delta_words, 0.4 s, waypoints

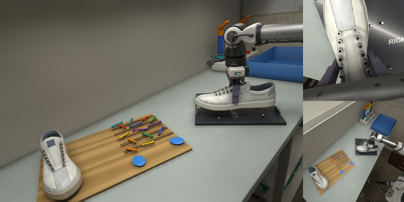R 271 322 675, 0 100 1, 21 -1 98, 63. Base. Camera 1212, -6 40 91, 99 14 0

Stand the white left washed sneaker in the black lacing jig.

R right 6 down 2 cw 1 close 9 B500500500
